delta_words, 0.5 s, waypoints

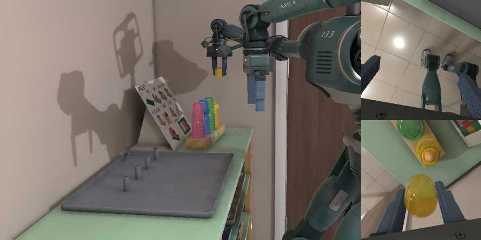R 172 181 2082, 0 100 0, -75 0 66, 40. L 183 176 1140, 0 100 0, -1 0 100, 110. Base. Camera 468, -1 19 98, 100 3 0

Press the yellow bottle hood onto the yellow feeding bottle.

R left 19 down 51 away 6 cw 1 close 4 L right 0 B500500500
